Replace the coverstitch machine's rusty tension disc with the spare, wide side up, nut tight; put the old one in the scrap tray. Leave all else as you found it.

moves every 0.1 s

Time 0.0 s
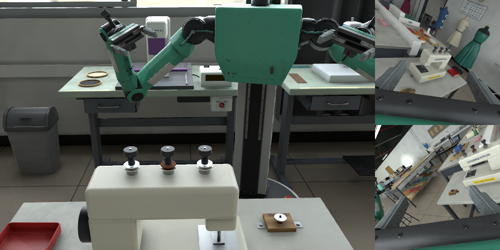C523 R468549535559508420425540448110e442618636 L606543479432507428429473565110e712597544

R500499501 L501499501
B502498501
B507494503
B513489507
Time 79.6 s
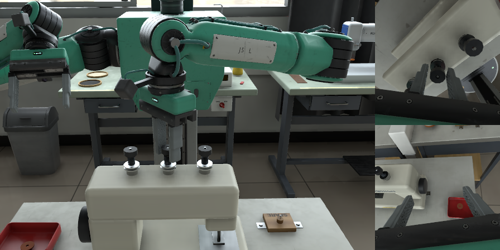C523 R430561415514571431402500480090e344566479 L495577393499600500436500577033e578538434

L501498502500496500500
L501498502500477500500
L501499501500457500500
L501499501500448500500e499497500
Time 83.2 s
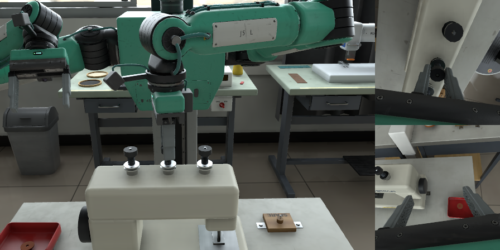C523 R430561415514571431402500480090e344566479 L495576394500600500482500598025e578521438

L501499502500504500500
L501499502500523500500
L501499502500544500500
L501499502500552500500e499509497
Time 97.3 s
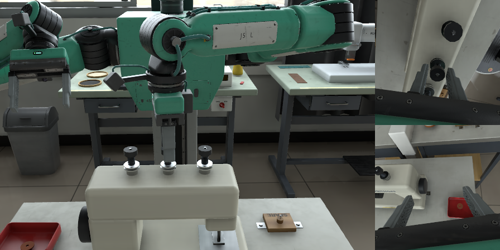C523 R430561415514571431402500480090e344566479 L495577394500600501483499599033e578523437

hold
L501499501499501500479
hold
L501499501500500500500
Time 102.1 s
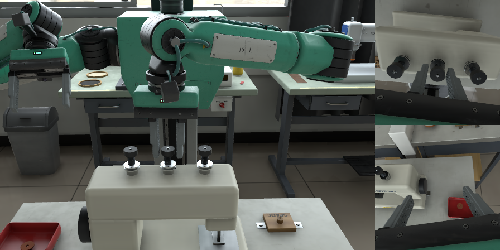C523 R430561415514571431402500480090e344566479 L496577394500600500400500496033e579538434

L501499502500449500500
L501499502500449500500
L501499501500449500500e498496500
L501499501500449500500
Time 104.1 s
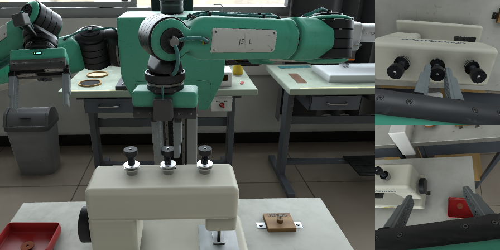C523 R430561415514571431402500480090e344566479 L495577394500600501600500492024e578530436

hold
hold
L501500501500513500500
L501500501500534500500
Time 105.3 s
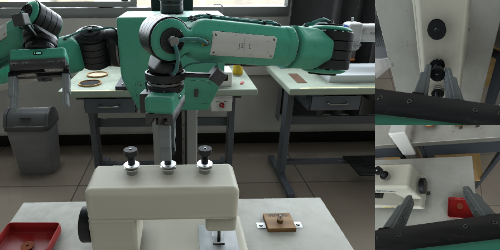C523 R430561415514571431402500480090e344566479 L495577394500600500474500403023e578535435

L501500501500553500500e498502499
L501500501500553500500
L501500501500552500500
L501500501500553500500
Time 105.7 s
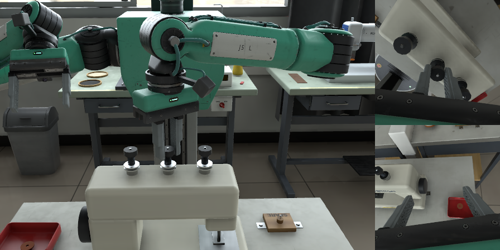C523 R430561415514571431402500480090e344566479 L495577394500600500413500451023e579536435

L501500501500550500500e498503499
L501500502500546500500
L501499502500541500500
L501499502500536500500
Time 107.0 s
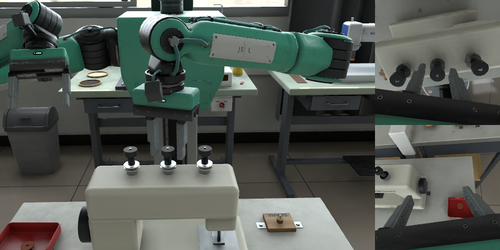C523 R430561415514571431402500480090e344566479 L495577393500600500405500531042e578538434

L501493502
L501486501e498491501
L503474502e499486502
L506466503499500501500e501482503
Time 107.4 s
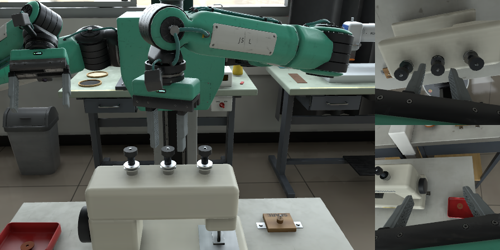C523 R430561415514571431402500480090e344566479 L496571394500600500405500531042e578535435

L514469505494500501500
L523478508489500502518
L529486510485500503500
L531492510483500504500
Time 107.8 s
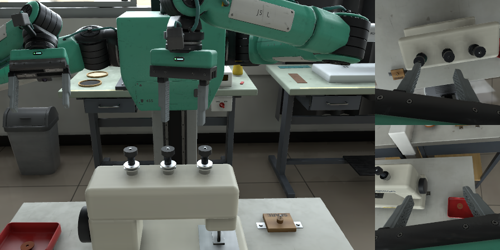C523 R430561415514571431402500480090e344566479 L504561396497599484405502531060e590530439

L531494510482500504500
L530494510482500503500
L531494511482500503500
L531493511483500503500
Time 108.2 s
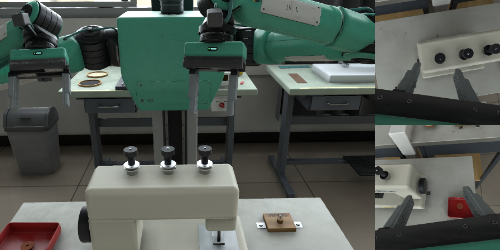C523 R430561415514571431402500480090e344566479 L518558400492590457405506530060e609531449

L531493511483500503500
L529493510483500504500e537507529
L523495508487500503500
L516496506492500501500
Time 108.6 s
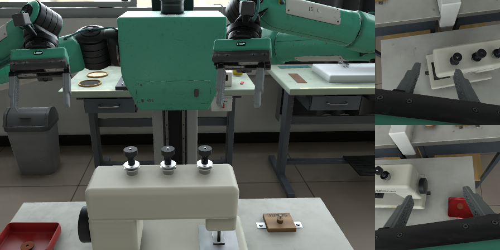C523 R430561415514570431402500480090e344566479 L530555404488577437404508528060e625534460

L507498503496500501500
hold
hold
hold
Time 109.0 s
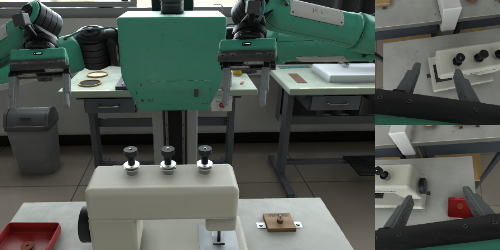C523 R430561415514571431402500480090e344566479 L532555405487574434404508528060e627535462

L501499501
hold
hold
hold
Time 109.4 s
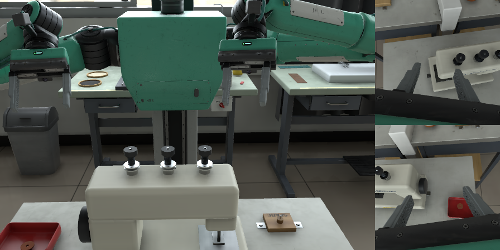C523 R430561415514571431402500480090e344566479 L532555405487574434404508528060e627535463

hold
hold
hold
hold
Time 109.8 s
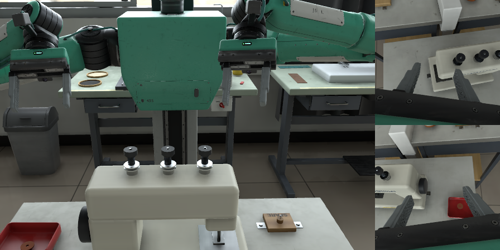C523 R430561415514571431402500480090e344566479 L532555405487574434404508528060e627535463

done
